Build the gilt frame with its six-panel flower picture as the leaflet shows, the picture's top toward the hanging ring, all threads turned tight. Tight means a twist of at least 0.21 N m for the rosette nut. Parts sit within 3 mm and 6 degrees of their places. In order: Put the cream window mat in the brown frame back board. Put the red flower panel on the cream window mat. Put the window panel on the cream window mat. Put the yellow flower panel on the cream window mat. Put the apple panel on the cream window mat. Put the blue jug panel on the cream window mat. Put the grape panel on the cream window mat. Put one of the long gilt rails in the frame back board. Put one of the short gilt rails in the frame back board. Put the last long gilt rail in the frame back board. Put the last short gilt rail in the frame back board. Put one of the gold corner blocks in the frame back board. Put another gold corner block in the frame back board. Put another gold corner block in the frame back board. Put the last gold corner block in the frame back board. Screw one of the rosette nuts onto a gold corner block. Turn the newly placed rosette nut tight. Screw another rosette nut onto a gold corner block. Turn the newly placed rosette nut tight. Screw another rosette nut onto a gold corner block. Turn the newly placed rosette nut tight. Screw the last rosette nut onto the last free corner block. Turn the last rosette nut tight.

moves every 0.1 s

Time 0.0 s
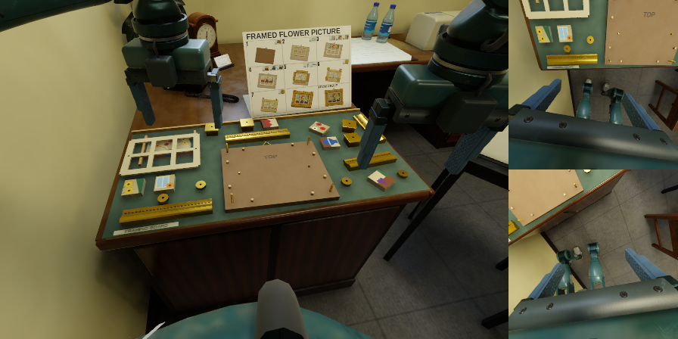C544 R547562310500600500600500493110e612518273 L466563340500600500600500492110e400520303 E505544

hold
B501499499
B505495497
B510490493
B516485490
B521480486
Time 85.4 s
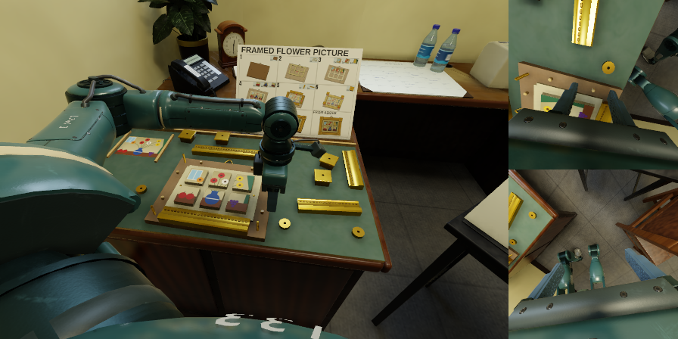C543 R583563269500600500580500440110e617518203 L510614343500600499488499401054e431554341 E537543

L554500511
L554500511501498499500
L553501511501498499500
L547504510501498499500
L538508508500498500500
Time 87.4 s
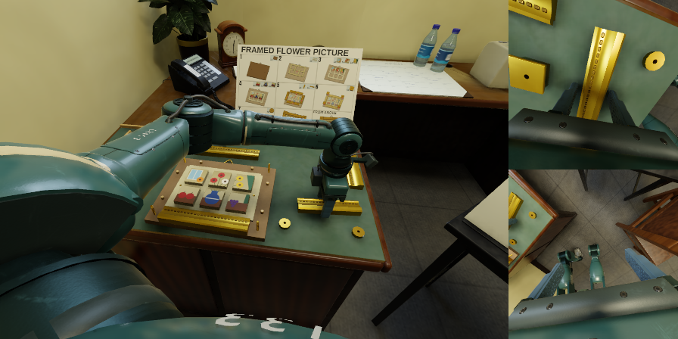C543 R583562269500600500580500440110e617518203 L541629349502600500493500400053e466562341 E537543

L500500500500500500460
L500500500500500500460
L500500500500500500460
hold
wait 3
L500488500
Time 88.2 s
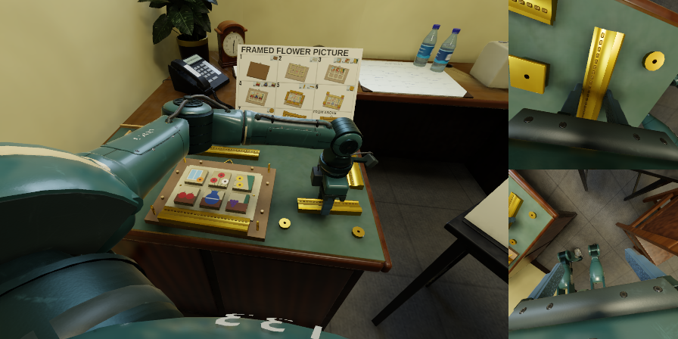C543 R583562269500600500580500440110e617518203 L541628349502600500493500400039e466562341 E537543

L499475500500498500500
L494464501500484500500
L486463501499469500500
L472472502499461500500
L460486502499460500500
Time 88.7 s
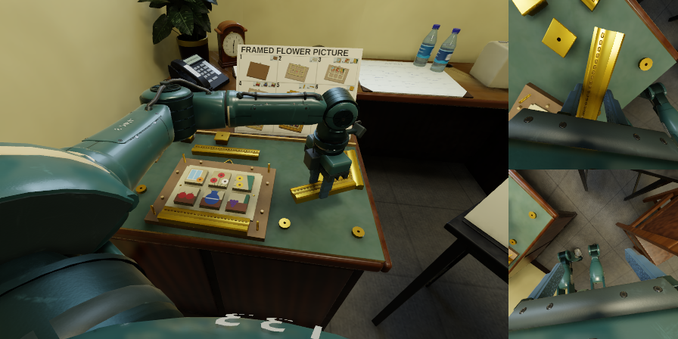C543 R583562269500600500580500440110e617518203 L533613350502600500536499407039e458557343 E537543

L454496502499459500500e455496501
L453499502499459501500
L454500501499459501500
L454502501500459501500
L459509502500461501500
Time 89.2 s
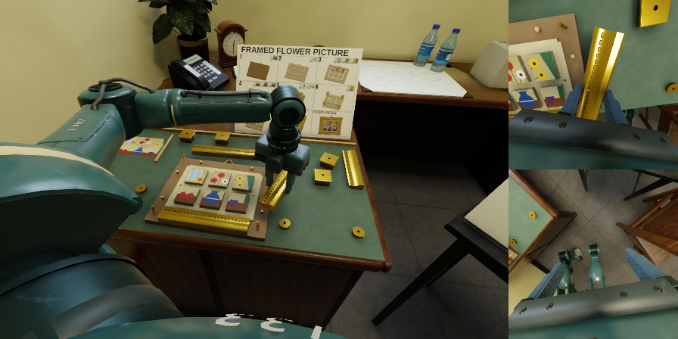C543 R583562269500600500580500440110e617518203 L509613350501600500589499455039e435555342 E537543

L467516502499465501500
L481520501499477500500
L492519500500489500500
L498512500
hold
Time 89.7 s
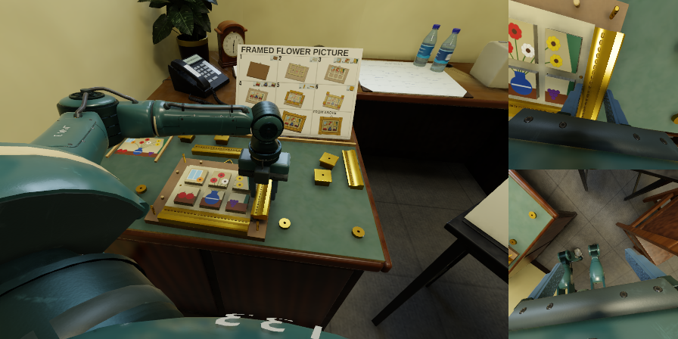C543 R583562269500600500580500440110e617518203 L502621351501600499598499482039e427558339 E537543

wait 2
L501501500
L501503500
hold
L500503500
L500503500
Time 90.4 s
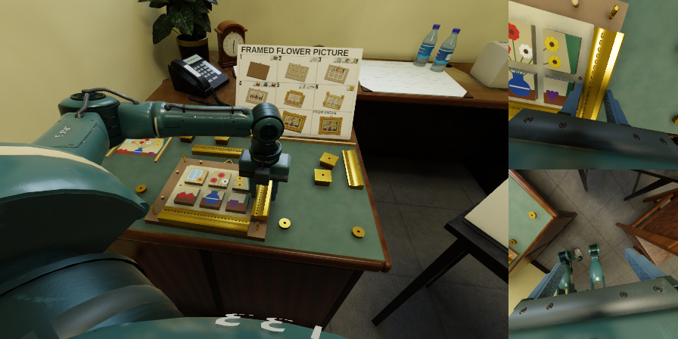C543 R583562269500600500580500440110e617518203 L502622351501600499598499482039e427558339 E537543

L500505500
L500506499
L500509499
L500508500
hold
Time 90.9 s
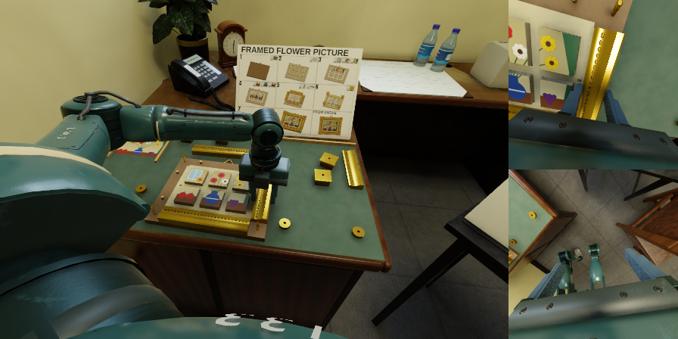C543 R583562269500600500580500440110e617518203 L502625351501600499598499482039e428559339 E537543

hold
hold
L500502500500500500510
L500502500500500500507
hold
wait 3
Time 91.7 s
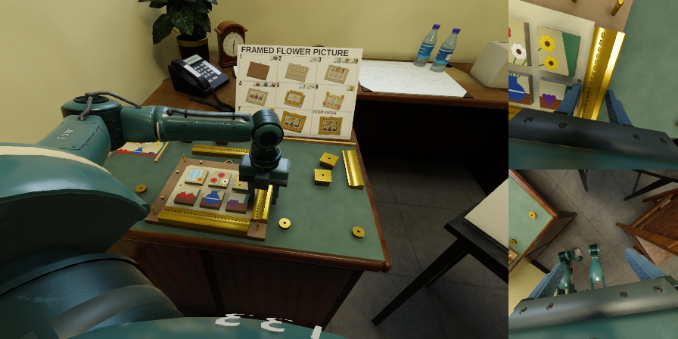C543 R583562269500600500580500440110e617518203 L502625351501600499598499482046e428559339 E537543

L500490500e498493501
L500480500e499489502
L501472500
L500471500
L500475500
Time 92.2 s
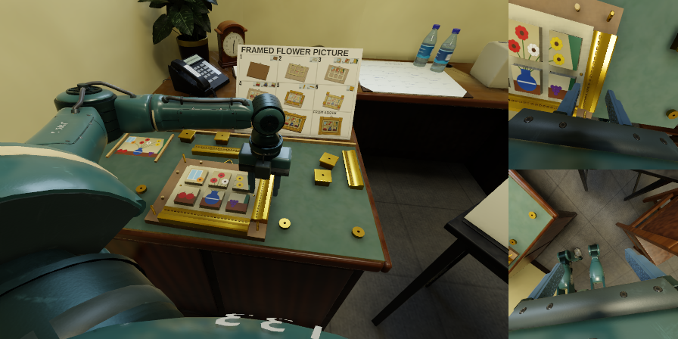C543 R583562269500600500580500440110e617518203 L502615351501600499598499482046e427555339 E537543

L500481500
L500490500
hold
hold
B501501499
B507504489
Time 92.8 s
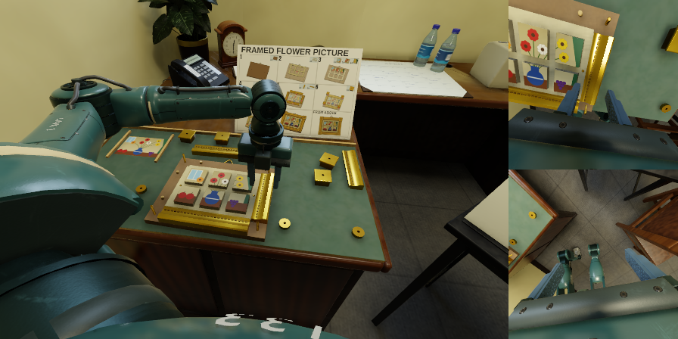C543 R583562269500600500580500440110e617518203 L502610351501600499598499482046e427554340 E537543

B517509471
B528515454
B534518444
B534518445
B527515455
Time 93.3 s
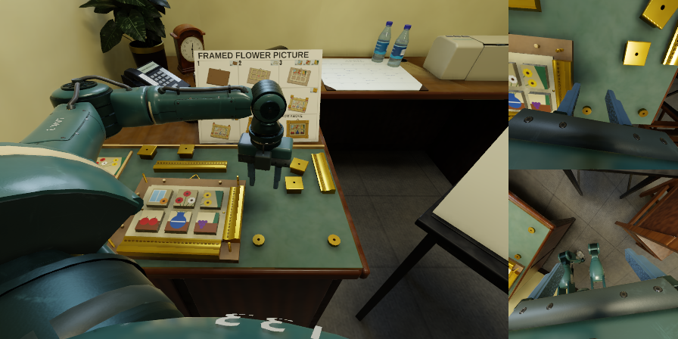C543 R583562269500600500580500440110e618518202 L502610351501600499598499482046e427554339 E537543

B516509473
hold
hold
hold
hold
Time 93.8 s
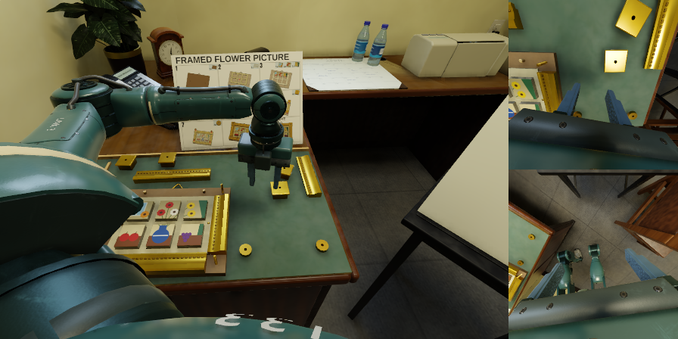C543 R583562269500600500580500440110e618518203 L502610351501600499598499482046e427554340 E537543

hold
hold
L489500504500493500508
L477500508500485500500
L463500513500477500500
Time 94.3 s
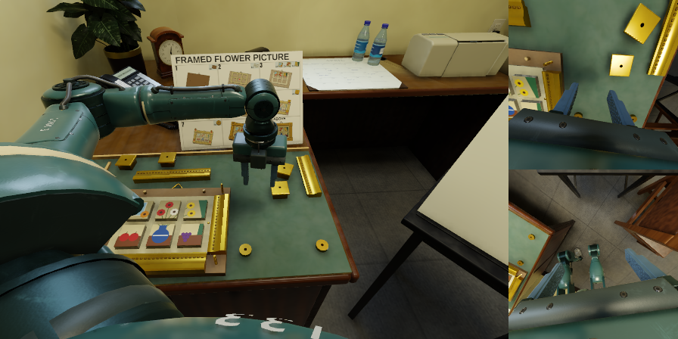C543 R583562269500600500580500440110e617518203 L498610352501600499600499492054e423553338 E537543

L455500516500471500500
L450499518500467500500
L448499518500466500500
L447500519500465501500
L446500519500465501500
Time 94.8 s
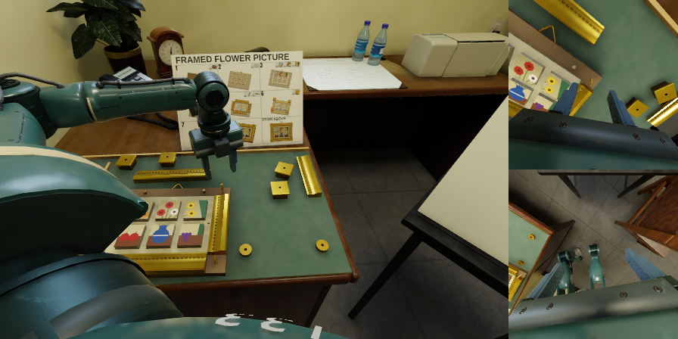C543 R583562269500600500580500440110e618518203 L473610362501600499588499547054e405548328 E537543

L447500519500465500500
L447499519501465500500
L447500519501465501500
L447500518500466501500
L447500518500466501500
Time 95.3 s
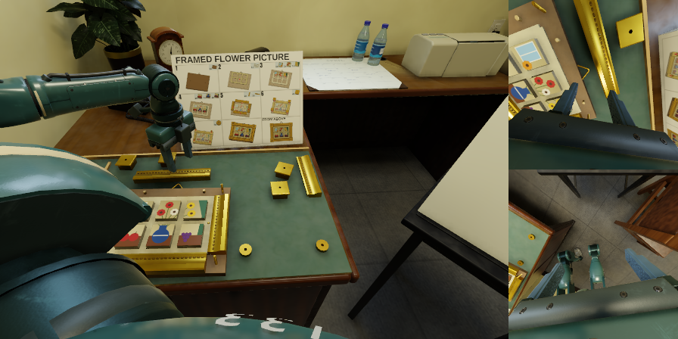C543 R583562269500600500580500440110e617518203 L445610372501600500543500590054e393542318 E537543

L449501518500466500500
L458510515500469500500
L470520510500475501500
L485523506501485501500
L495519502
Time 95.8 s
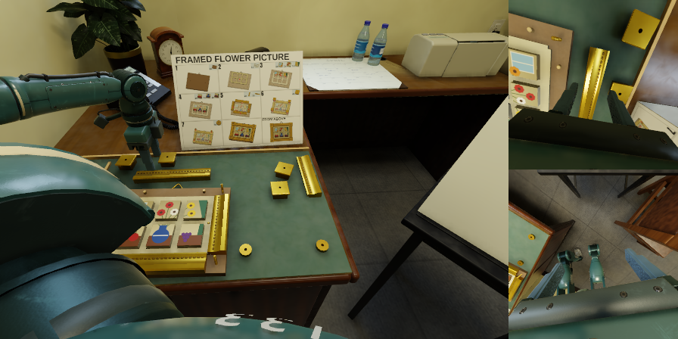C543 R583562269500600500580500440110e618518203 L426617379500600500495500600054e391541315 E537543

L499511500
hold
L500500500500500500500
hold
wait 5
L508505500
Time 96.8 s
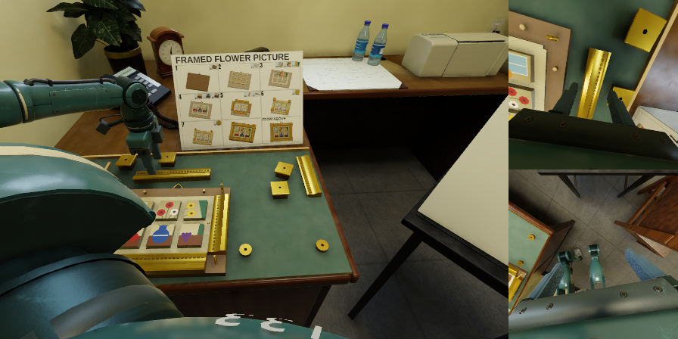C543 R583562269500600500580500440110e617518203 L426620379500600500495500600054e391541315 E537543

L514511500
L514517499499500499500
L509519500
L504518500500499500500
L501514500
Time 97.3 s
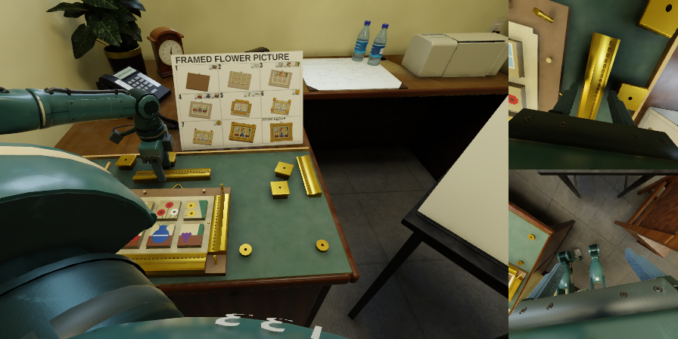C543 R583562269500600500580500440110e618518203 L431627378501600499494501600054e394544319 E537543

L500508500
hold
hold
L499500499500500500460
L499500499500500500460
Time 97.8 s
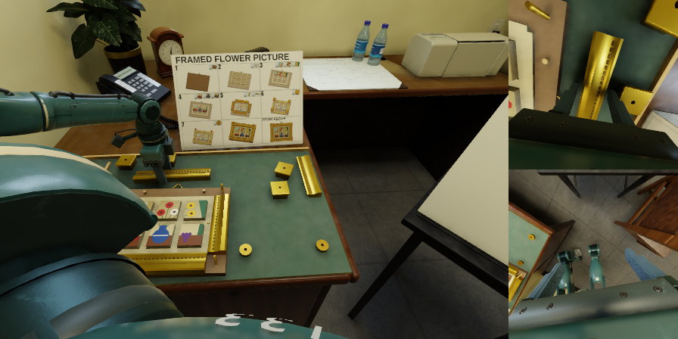C543 R583562269500600500580500440110e617518203 L431629378501600500494500600050e395545319 E537543

L500500500500500500460
L501500500500500500460
L500500500500500500490
L500500500500500500490
L500500500500500500490
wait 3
L500489500
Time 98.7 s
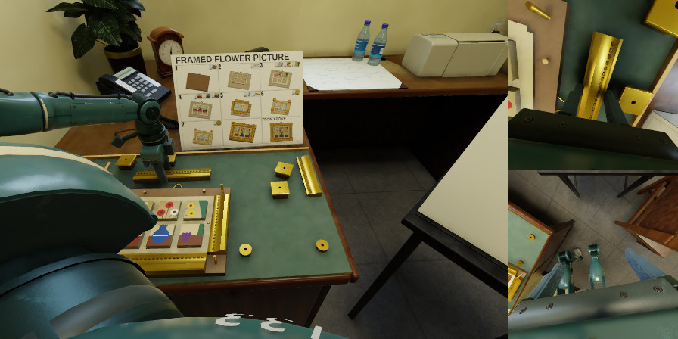C543 R583562269500600500580500440110e617518203 L431629378501600500494500600039e395545319 E537543

L500479500500502500500
L500476500500512499500
L501481500499524499500
L502483499499534500500
L502484497500539500500
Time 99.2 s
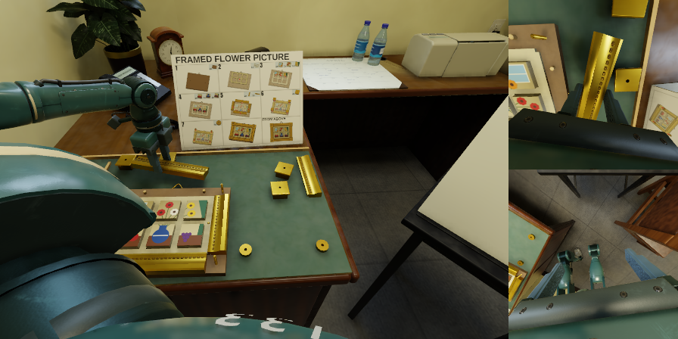C543 R583562269500600500580500440110e617518203 L432619378501600499531501595039e393542317 E537543

L504486495500541500500
L506487494499541500500
L508490492499541500500
L509492491499541499500
L509495489499541499500
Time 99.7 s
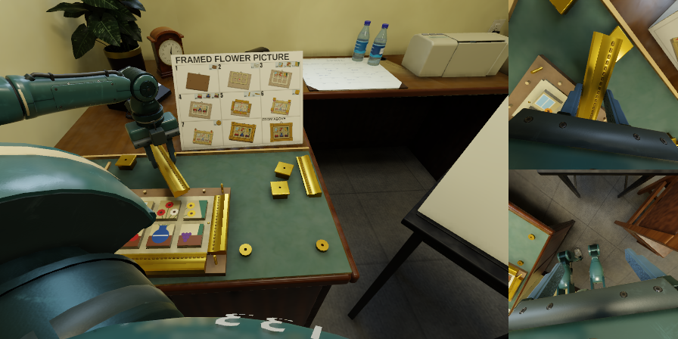C543 R583562269500600500580500440110e617518203 L435613374501600499587500549039e392541315 E537543

L510496489499541499500
L511498488500541500500
L511500488500541500500
L511500488500541499500
L511500489499541499500
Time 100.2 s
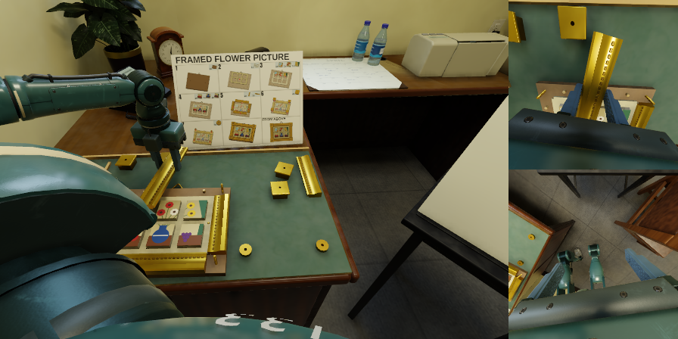C543 R583562269500600500580500440110e617518203 L441613368501600499597499478039e391540314 E537543

L511500489499541499500e499503499
Re501502500 L511500489500541499500e499504499
L510501488500541499500
L511501489500541500500
L510506488500541500500
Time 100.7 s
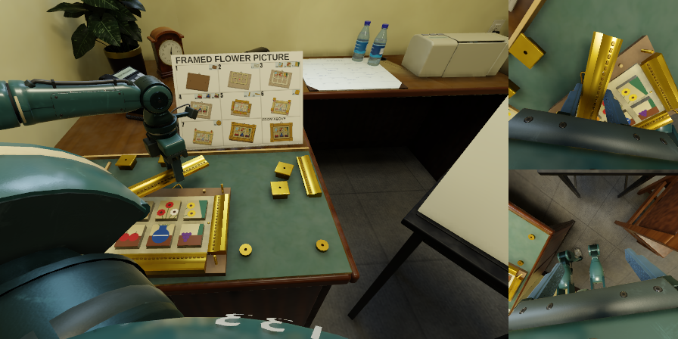C543 R583562269500600500580500440110e618519203 L446613362501600499557499418039e390541314 E537543

L509508491500541499500
L506511493500541499500
L505514495500538500500
L503516497500524500500
L501516499500510500500
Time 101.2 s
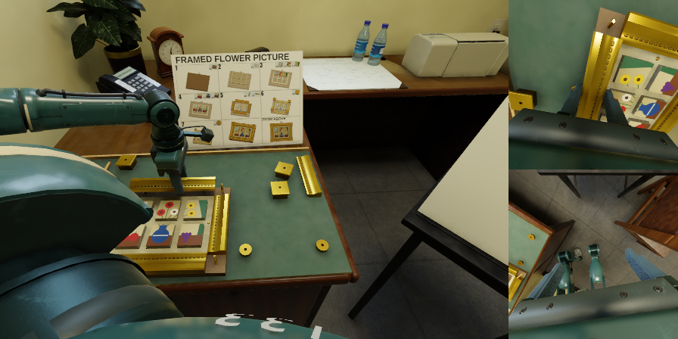C543 R583562269500600500580500440110e618519203 L449620359501600499502499400039e391541315 E537543

L500510500
hold
hold
hold
L498500500
L497501500
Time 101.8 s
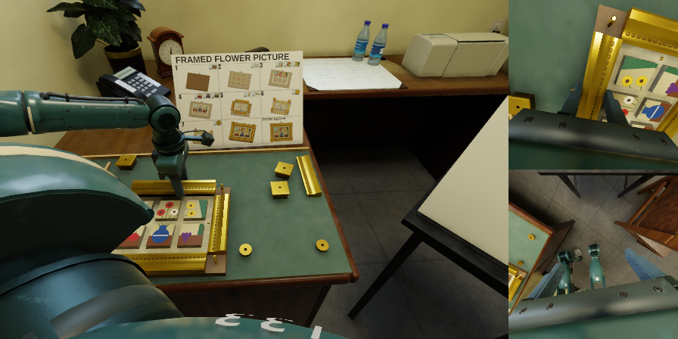C543 R583562269500600500580500440110e618519203 L449622359501600499501499400039e392542315 E537543

hold
L499501500
hold
L500500500501500500500
hold
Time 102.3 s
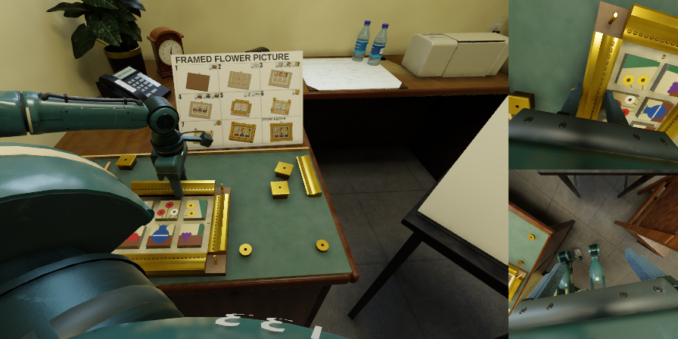C543 R583562269500600500580500440110e618519203 L448622359501600500501500400039e392542315 E537543

L500500500
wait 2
L500501500
L500502500
L500503500
L500504501
